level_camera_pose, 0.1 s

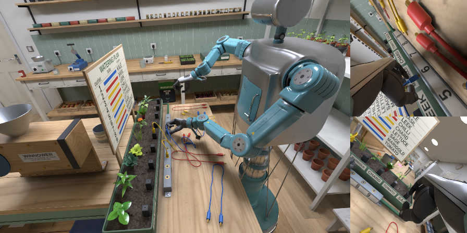R -2 476 1050, -36 93 -1, -93 -36 -3, 12, tips 17 28 106, 18 66 108, 6 44 74. L -93 581 769, -91 24 -35, 35 -1 -93, 11, tips 18 -28 106, 18 -65 107, 6 -44 70. Base. Camera 652, -4 54 84, 100 7 0
R500619512464593499407464497012t500500500i500500500m500500500 L477645442409524465535499407011t500500500i500500500m500500500 B500500500

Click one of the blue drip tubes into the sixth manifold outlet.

Rt500499501 L477645442409521465536500407009t500498500i500500501m500501503
